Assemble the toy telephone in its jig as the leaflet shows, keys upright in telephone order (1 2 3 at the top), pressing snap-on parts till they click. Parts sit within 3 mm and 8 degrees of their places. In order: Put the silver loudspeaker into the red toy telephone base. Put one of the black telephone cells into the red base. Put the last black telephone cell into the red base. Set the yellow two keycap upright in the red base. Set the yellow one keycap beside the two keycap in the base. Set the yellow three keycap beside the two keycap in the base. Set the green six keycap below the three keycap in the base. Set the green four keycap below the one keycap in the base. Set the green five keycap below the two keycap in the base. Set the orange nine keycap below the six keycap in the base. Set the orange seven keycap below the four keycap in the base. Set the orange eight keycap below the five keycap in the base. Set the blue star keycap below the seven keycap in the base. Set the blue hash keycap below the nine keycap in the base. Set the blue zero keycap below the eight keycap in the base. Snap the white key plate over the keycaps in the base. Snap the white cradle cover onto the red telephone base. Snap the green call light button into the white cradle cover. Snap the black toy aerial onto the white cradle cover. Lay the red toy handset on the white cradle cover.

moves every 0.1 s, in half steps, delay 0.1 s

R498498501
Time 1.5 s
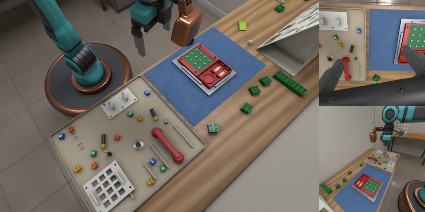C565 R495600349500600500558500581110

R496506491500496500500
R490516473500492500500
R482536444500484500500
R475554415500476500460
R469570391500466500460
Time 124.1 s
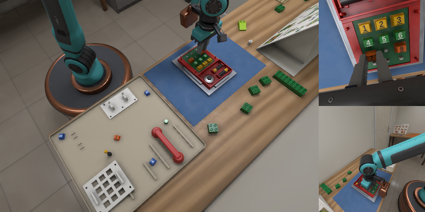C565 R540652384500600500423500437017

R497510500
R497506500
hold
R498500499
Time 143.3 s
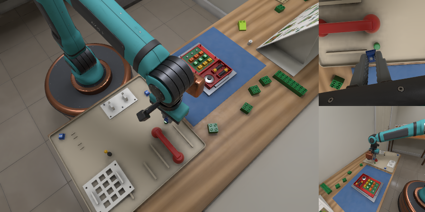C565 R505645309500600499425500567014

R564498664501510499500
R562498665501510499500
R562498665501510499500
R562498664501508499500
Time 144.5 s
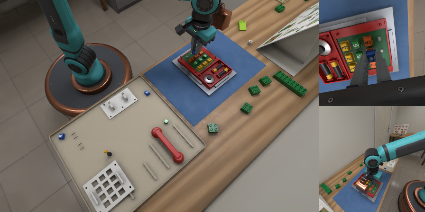C565 R534646381500600499436501577014

R511516533
hold
hold
R499498502
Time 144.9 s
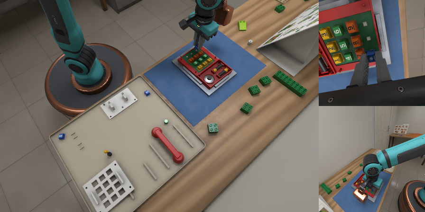C565 R537649389500600500436500577014

hold
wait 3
R495496496
hold
hold
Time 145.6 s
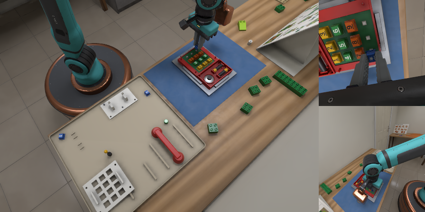C565 R537649389500600500436500577014

hold
R497498500
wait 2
R497504500
R497512500
R497516500
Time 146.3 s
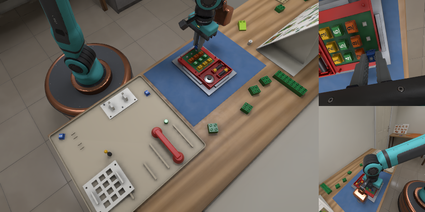C565 R537649389500600500436500577014

R497516500
R497514500
R497510500
R498508499
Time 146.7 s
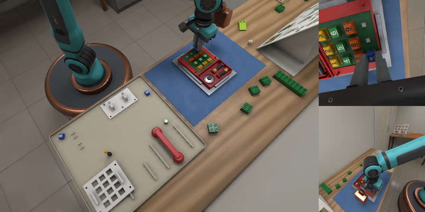C565 R537652389500600500436500577014

R498504499
R498502499
hold
hold
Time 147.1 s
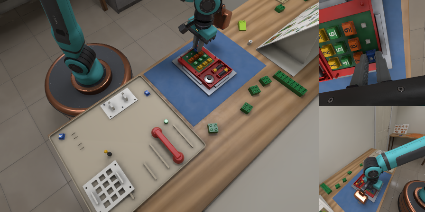C565 R537653389500600500436500577014

hold
R497498500498502499510
hold
hold
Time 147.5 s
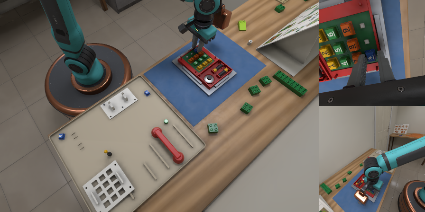C565 R536653389500600500437500577023

R501498496500500500500
hold
R501498496500500500494
hold
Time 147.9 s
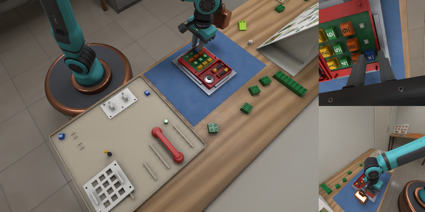C565 R536653389500600500437499578021

hold
hold
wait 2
R498484499
R494470495
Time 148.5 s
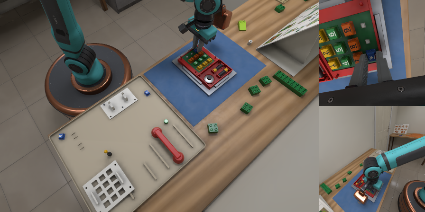C565 R537653389500600500437500578017

R472460475
R443460449
R411470420
R391482399500502500513
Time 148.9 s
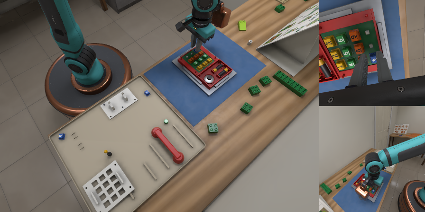C565 R532648384500600500437500578017

R377490388
R372496381
R370496381498502499500
R370496381497504500500
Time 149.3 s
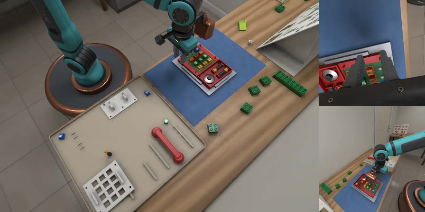C565 R514647367500600501438500578030

R373500384
R377502388499504502500
R390508400
R405514414
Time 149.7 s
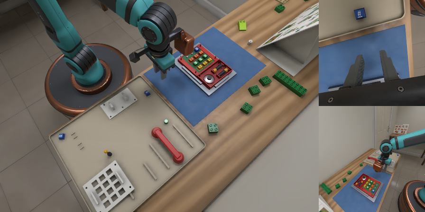C565 R495647350501600500439500579030

R430522437
R453524457
R474520478
hold
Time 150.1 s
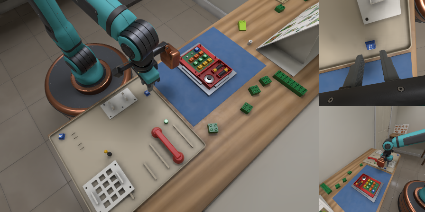C565 R484650340501600501440500580030

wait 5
R499498502
hold
hold
R500514503500502500500
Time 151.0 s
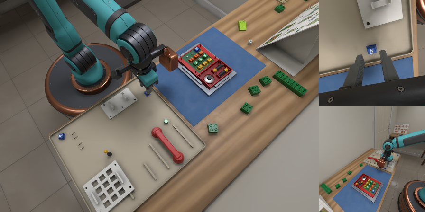C565 R484651339500600500440500580030

R500528503
R500538503
R499538502500502500500
R499532502
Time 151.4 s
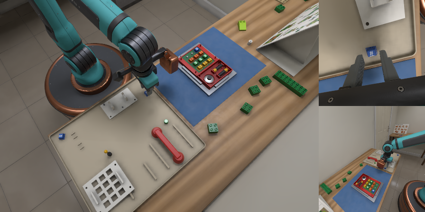C565 R484655339500600500440500580030

R498522499
R500514500
hold
R499502502
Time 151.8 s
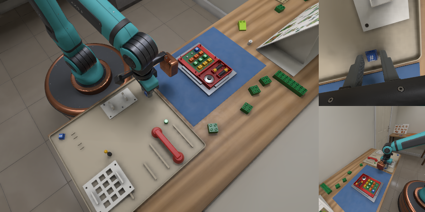C565 R484659339500600500441500581030

hold
hold
R497496500500500500470
hold
hold
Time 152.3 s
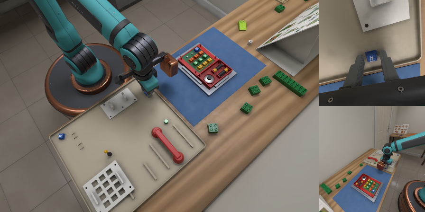C565 R484659339500600500441500581020

R499498502
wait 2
R499496502
R499482502
R502462504500496500500
R515436516500474500500
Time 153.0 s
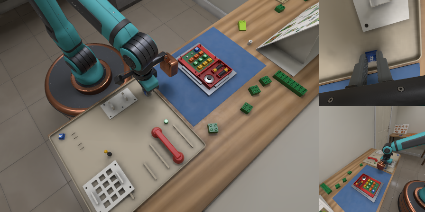C565 R484659339500600500441500581017

R532420534500450500500
R559426558500424500500
R578444578500408500500
R590468588500400500500
